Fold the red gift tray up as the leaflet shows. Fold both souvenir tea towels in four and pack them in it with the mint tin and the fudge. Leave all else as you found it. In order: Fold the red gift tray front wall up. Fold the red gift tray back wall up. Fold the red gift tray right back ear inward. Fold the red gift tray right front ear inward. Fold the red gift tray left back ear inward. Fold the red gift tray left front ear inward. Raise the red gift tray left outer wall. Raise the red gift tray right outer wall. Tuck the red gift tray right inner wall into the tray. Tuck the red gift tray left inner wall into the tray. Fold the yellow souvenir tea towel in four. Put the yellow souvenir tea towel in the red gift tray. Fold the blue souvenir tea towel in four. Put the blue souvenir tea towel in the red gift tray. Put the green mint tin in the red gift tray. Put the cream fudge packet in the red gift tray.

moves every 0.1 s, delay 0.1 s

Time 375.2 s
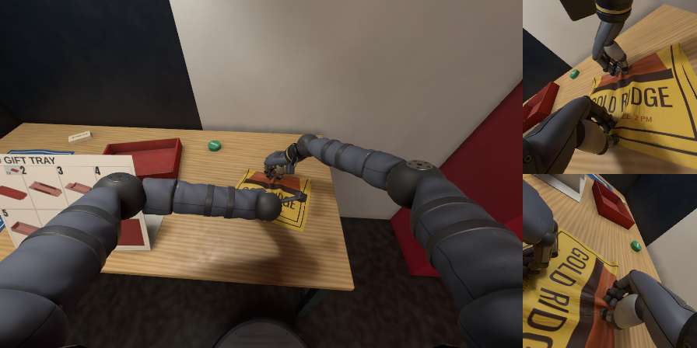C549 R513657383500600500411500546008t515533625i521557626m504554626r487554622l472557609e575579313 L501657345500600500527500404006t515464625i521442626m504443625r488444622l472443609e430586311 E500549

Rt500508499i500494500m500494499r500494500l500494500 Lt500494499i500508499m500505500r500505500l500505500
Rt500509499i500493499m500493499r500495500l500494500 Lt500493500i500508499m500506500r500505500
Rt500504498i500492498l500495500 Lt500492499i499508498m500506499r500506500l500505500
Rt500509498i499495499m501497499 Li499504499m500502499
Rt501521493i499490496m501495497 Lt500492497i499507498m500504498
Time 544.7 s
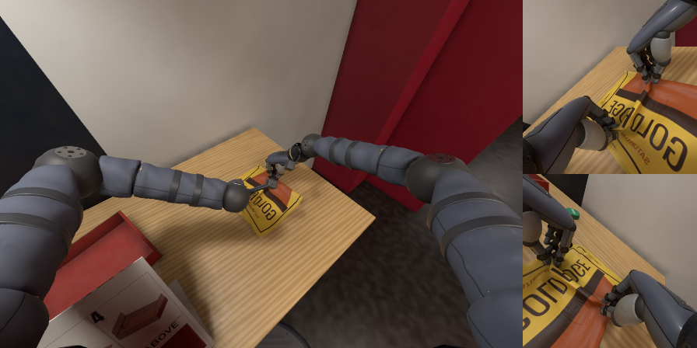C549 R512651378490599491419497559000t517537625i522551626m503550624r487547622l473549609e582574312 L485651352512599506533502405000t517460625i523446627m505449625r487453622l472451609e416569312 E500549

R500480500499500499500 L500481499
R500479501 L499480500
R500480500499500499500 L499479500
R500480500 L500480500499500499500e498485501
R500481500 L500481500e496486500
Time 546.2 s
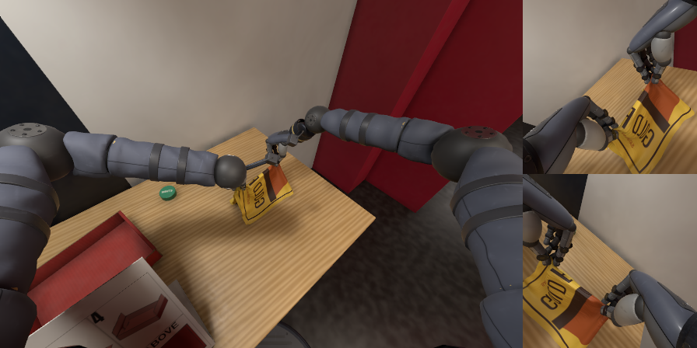C549 R512628378491599489419499559000t517537625i522551626m503550624r487547622l473549609e586560313 L485628352513599505533500406000t517460625i523446627m505449625r487453622l472451609e411557312 E500549

R498478494499504499500 L493478498499505500500
R495486489498509499500 L488485498498509499500
R494490487498511499500 L485489498498511499500
R493489486498511498500 L484490497499511499500
R494489486498511498500 L484490497499511498500
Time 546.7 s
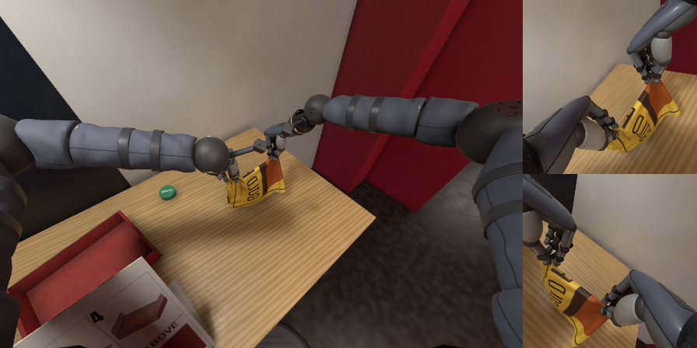C549 R510618373491599488427502569000t517537625i522551626m503550624r487547622l473549609e589549312 L480618351515599501520498402000t517460625i523446627m505449625r487453622l472451609e403550308 E500549

R494490486498511499500 L485490498498511498500
R493490485498511499500 L486490498498511499500
R493489485498511499500e493472498 L486489499498511499500e483490484
R492489485498511499500 L485489499498511499500
R492490485498511499500 L485490499498511499500
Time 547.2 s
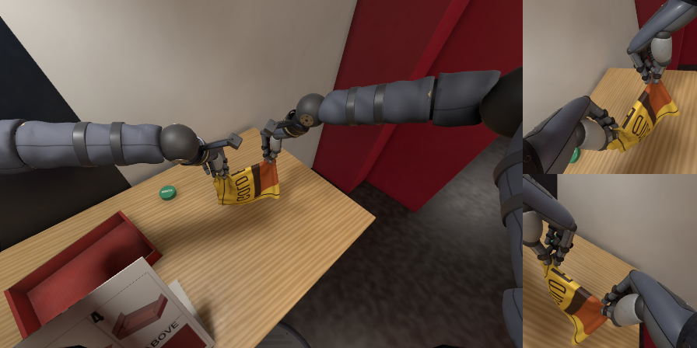C549 R506613365491599487443506582000t517537625i522551626m503550624r487547622l473549609e587535311 L473613350517598494499495400000t517460625i523446627m505449625r487453622l472451609e391547299 E500549

R492490485498511499500 L486490498498511500500
R492489485498511499500 L487489499498511500500
R492490485498511499500 L488489499498510499500
R491490485498511500500 L488490499498511499500
R491490485498511500500e489483496 L488490499498511500500
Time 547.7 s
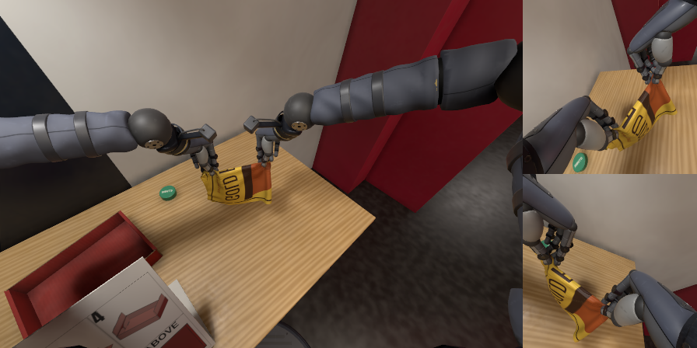C549 R501607357489598485463510592000t516537625i522551626m503550624r487547622l473549609e581523309 L465607349516598487477491403000t517460625i523446626m505449625r487453622l472451609e383544290 E500549

R491490484497511500500 L488490500498511500500
R491489484497511500500 L489490499498511500500
R491490485498510500500 L489490499498510500500
R494494491499506499500 L493494499499507500500
L498497500
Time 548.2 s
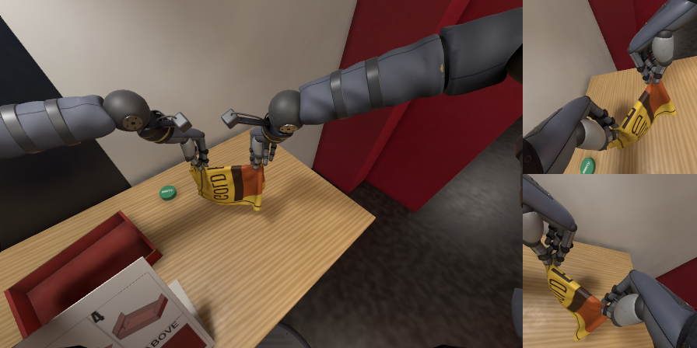C549 R497602349487598484479513597000t516537625i522551626m503550624r487547622l473549609e577516308 L459602348514597481461488409000t517460625i523446627m505449625r487453622l472451609e380543287 E500549

hold
hold
hold
hold
R500499499 L499500499
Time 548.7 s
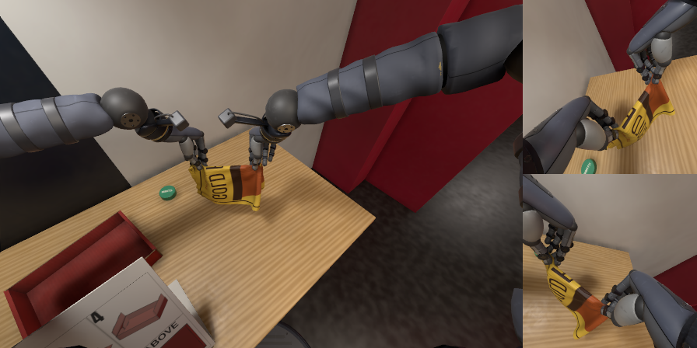C549 R497602349487598484480513597000t516537625i522551626m503550624r487547622l473549609e576516308 L459602348513597481460488409000t517460625i523446627m505449625r487453622l472451609e379543286 E500549

R500499498 L499500499
hold
L500500499
hold
hold
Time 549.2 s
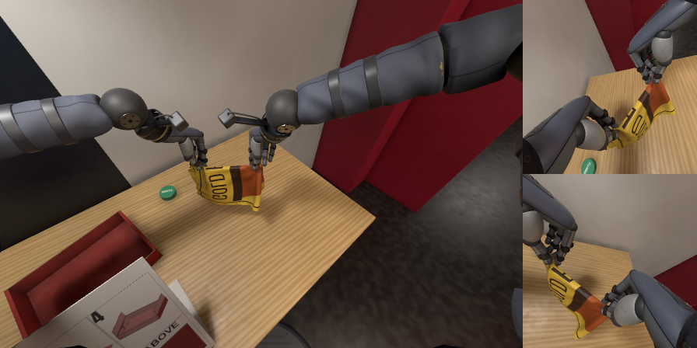C549 R496602349487598484480513597000t516537625i522551626m503550624r487547622l473549609e576515307 L459602348513597481460488409000t517460625i523446627m505449626r487453622l472451609e379543286 E500549

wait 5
R500500500
hold
hold
hold
hold
B500500502
B500500508
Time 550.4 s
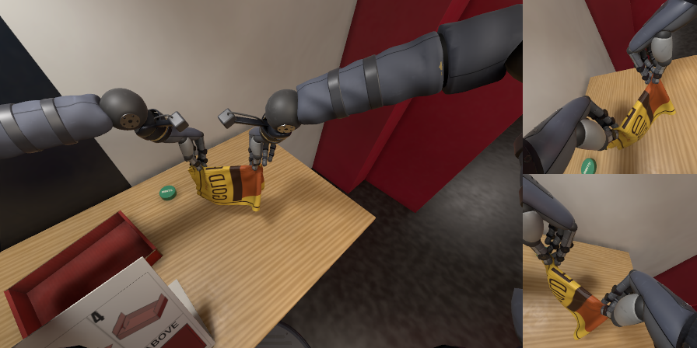C549 R496602349487598484480513597000t516537625i522551626m503550624r487547622l473549609e576515307 L459602348513597481460488409000t517460625i523446627m505449626r487453622l472451609e379543286 E500549

B500500518
L499500500 B500500530
L497500500 B500500540
R498500500 L497500499 B500500550
B500500558
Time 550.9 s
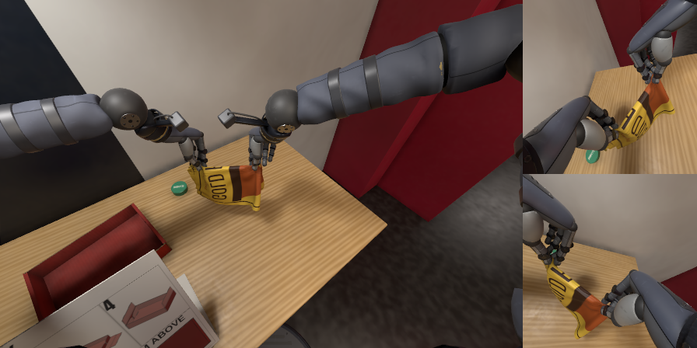C549 R496602349487598484480513597000t516537625i522551626m503550624r487547622l473549609e576515307 L459602348513597481460488409000t517460625i523446627m505449625r487453622l472451609e379543286 E500549

B500500565
R500499499 B500500570
L499500499 B500500574
L499500499500499500500 B500500578
R499500499 B500500580
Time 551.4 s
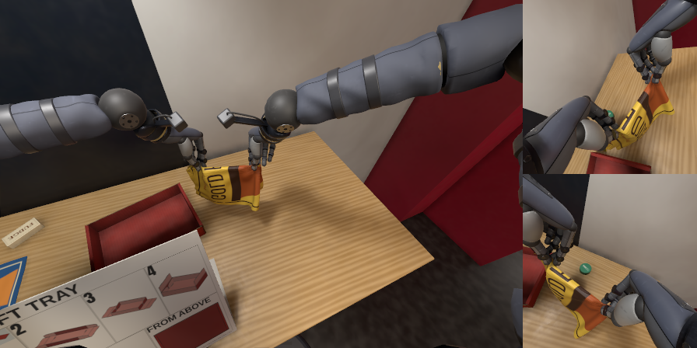C549 R496602349487598484480513597000t516537625i522551626m503550624r487547622l473549609e576515307 L459602348513597481460488409000t517460625i523446627m505449625r487453622l472451609e379543285 E500549

B500500580
B500500578
R501499500 L500499500 B500500575
B500500571
B500500565
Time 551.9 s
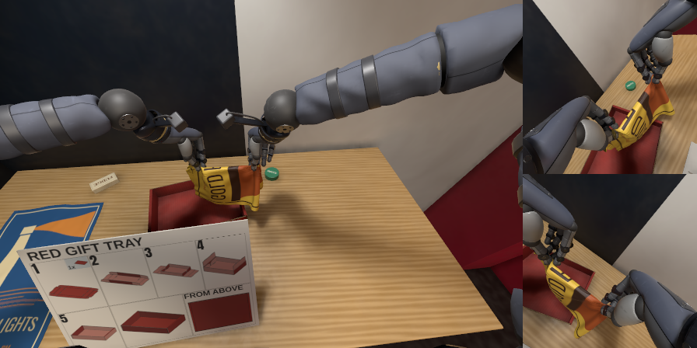C549 R496602349487598484480513597000t516537625i522551626m503550624r487547622l473549609e576516308 L459602348514597481461488409000t517460625i523446627m505449625r487453622l472451609e379543285 E500549

B500500558
B500500549
R502500500 B500500540
L502500500 B500500530
Le501497501 B500500520
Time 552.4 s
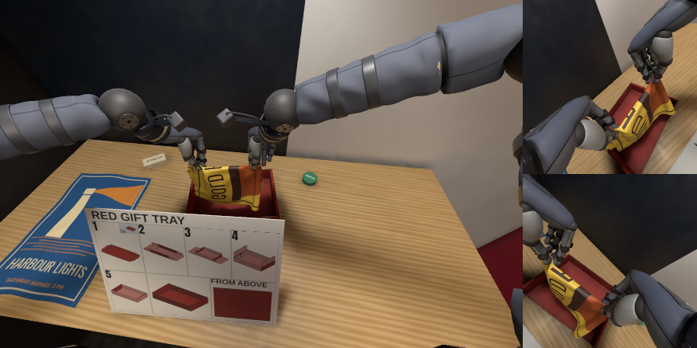C549 R496602349487598484480513597000t516537625i522551626m503550624r487547622l473549609e576516308 L459602348514597481461488409000t517460625i523446627m505449625r487453622l472451609e379543285 E500549

R502500500 B500500509
R502500500 L502499500500501500500
hold
hold
hold
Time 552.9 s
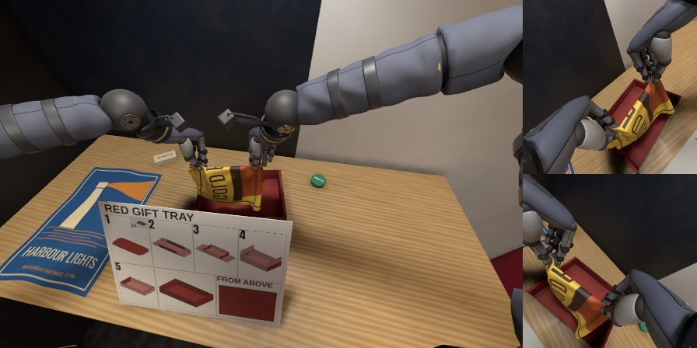C549 R496602349487598484480513597000t516537625i522551626m503550624r487547622l473549609e576516308 L459602348514597481460488409000t517460625i523446627m505449625r487453622l472451609e379543286 E500549

hold
hold
hold
hold
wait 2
Le502489500
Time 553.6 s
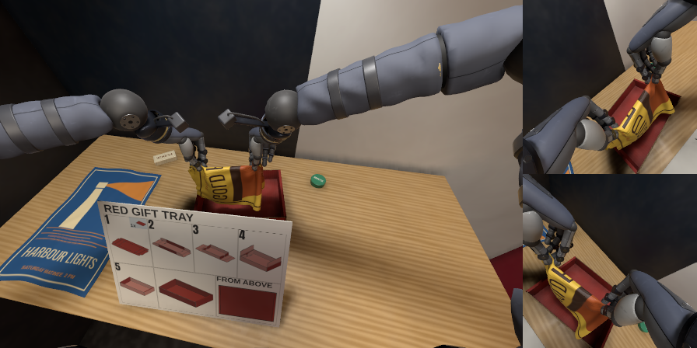C549 R496602349487598484480513597000t516537625i522551626m503550624r487547622l473549609e576516308 L459602348513597481460488409000t517460625i523446627m505449625r487453622l472451609e379543286 E500549

Le504480500
L501499500e505477500
Le507476501
Le508476501
Le508477500
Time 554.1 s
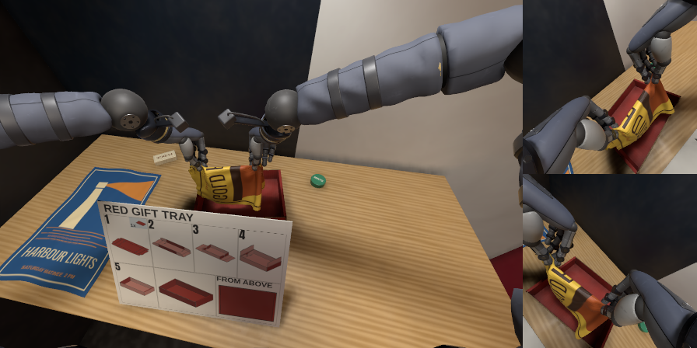C549 R496602349487598484480513597000t516537625i522551626m503550624r487547622l473549609e576516308 L459602348513597481460488409000t517460625i523446627m505449625r487453622l472451609e381534286 E500549

Le510475500
Le509479500
hold
hold
hold
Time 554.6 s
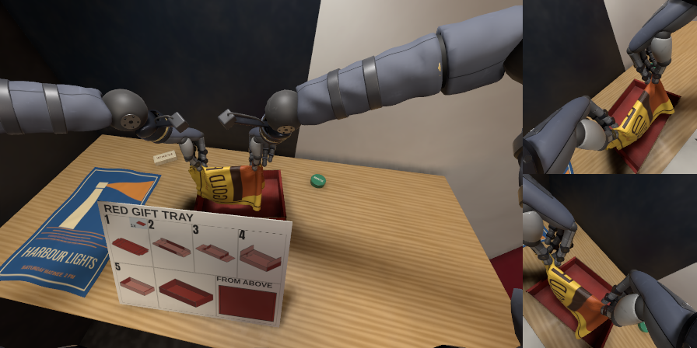C549 R496602349487598484480513597000t516537625i522551626m503550624r487547622l473549609e576516308 L459602348514597481460488409000t517460625i523446627m505449625r487453622l472451609e385523286 E500549

R504508492495500500500 L503508492495500500500e499510504
R509515483490500500500 L508515483490500500500e498518507
R511519480488500500500 L510518480488500500500e497523508
R511518482489500500500 L509518481489499500500e497524507
R507519487491500500500 L505520487491499500500
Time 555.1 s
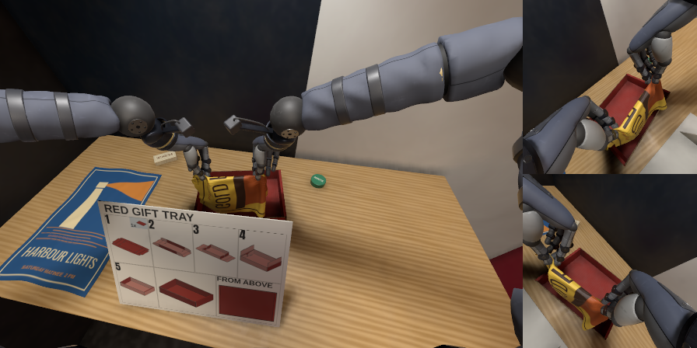C549 R499607343487595473480524595000t516537625i522551626m503550624r487547622l473549609e579519308 L462607342514594470460477411000t517460625i523446627m505449625r487453622l472451609e385530289 E500549

R502520493493500500500 L502521493493500500500
R500521497494500500500 L500521497494500499500
R500522498494500499500 L500521497495500499500
R501521497495500499500 L500521497495500500500
R501519497496499500500 L500519497495500500500
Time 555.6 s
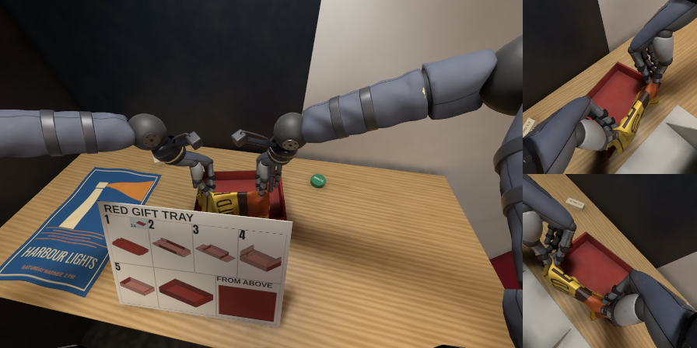C549 R501618338487591460480538591000t516537625i522551626m503550624r487547622l473549609e579527311 L463618337515589458460466415000t517460625i523446627m505449625r487453622l472451609e386538292 E500549

R500512498497500500500 L500512498497500500500
R500504499
R500500499500500500500
hold
hold
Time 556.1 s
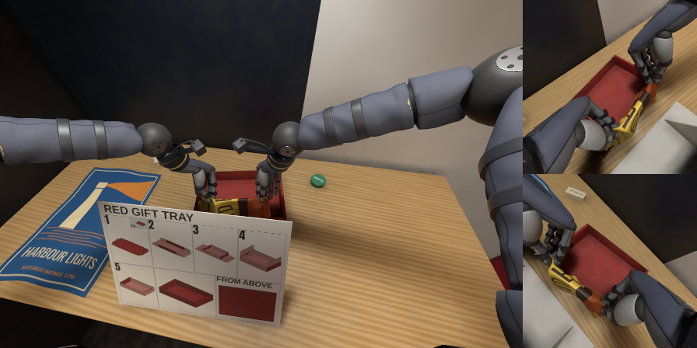C549 R501624337488589456480542589000t516537625i522551626m503550624r487547622l473549609e579531313 L464624336514587453460462416000t517460625i523446627m505449625r487453622l472451609e387541294 E500549

hold
hold
R501499501
hold
hold
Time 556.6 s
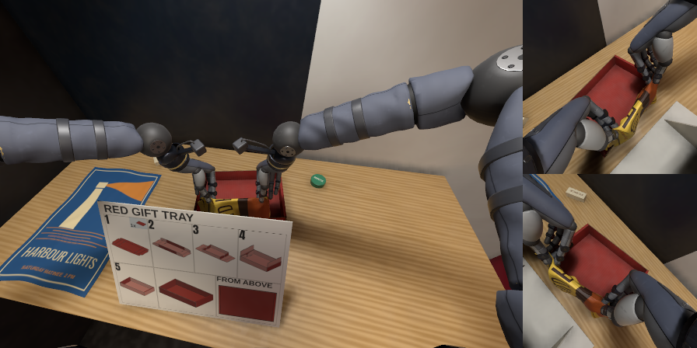C549 R501624337488589456480542589000t516537625i522551626m503550624r487547622l473549609e579531313 L464624336514587453461462416000t517460625i523446627m505449625r487453622l472451609e387541294 E500549

hold
hold
hold
L500500500
hold
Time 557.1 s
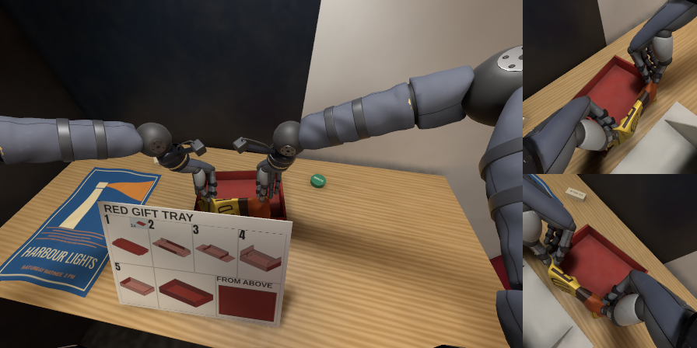C549 R501624338488589456480541589000t516537625i522551626m503550624r487547622l473549609e579531313 L464624336514587454461462416000t517460625i523446627m505449625r487453622l472451609e387541294 E500549

hold
R500501507e497500501 L500500507
R500502514e496503502 L499501515
R499502518 L499502518
R499502518 L499503518
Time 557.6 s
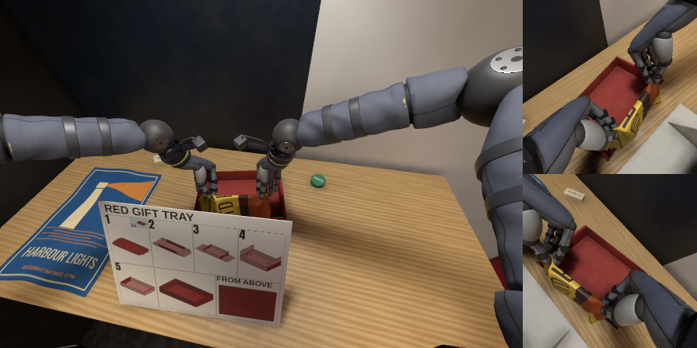C549 R501624341488589456480542589000t516537625i522551626m503550624r487547622l473549609e578532314 L463624341514587454461462416000t517460625i523446627m505449625r487453622l472451609e388541296 E500549

R500502517 L499502517
R500502517 L499502517
R500505516501500500500 L499505516e509503508
R500508515 L500508515501500500500
R500509516502500500500 L499509515502500500500
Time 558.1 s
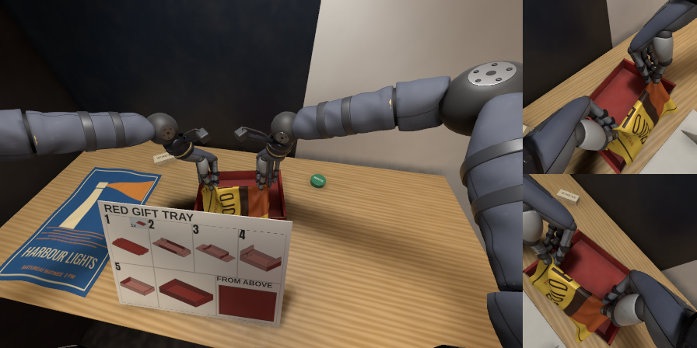C549 R501627351488589456480541589000t516537625i522551626m503550624r487547622l473549609e575538315 L463627350514587454460462416000t517460625i523446627m505449625r487453622l472451609e393544301 E500549

R500509515 L499509515502500500500
R500509515502500500500 L499509515502500500500
R500509514e493506502 L500508514502500500500
R500505509e496504501 L500505509
R500502503501500500500e499501500
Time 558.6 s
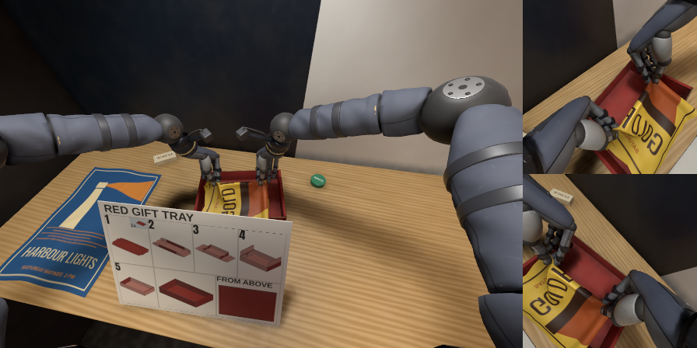C549 R500631359488590458480539590000t516537625i522551626m503550624r487547622l473549609e573542317 L463631357514589456460465415000t517460625i523446627m505449625r487453622l472451609e396548303 E500549

hold
hold
hold
hold
R500504504 L499505504
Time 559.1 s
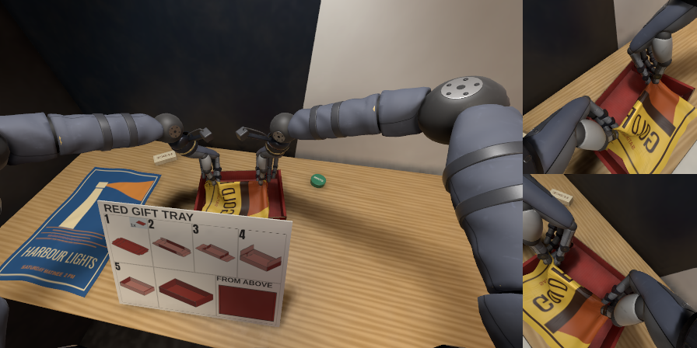C549 R500631359488590459480538590000t516537625i522551626m503550624r487547622l473549609e572542317 L463631358514589456460465415000t517460625i523446627m505449625r487453622l472451609e397548303 E500549

R500508509 L499509509501500500500
R500511511501500500500e498516502 L500511511
R500511511e500517501 L500510511
R501511510e498516501 L500510510501500500500
R500510510501500500500 L500510510
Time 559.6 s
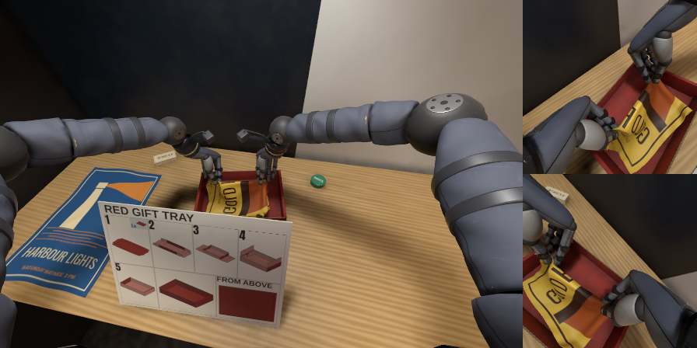C549 R500636363488591459480538590000t516537625i522551626m503550624r487547622l473549609e571549317 L463636362515589457460466415000t517460625i523446627m505449625r487453622l472451609e399552305 E500549

R500510509502500500500 L499511509501500501500
R500510509 L499510509502500501500
R500511508502500500500 L500511508502500500500
R500511508 L500511508502500500500e506507503
R500511508502500500500 L499511508502500500500e507506504
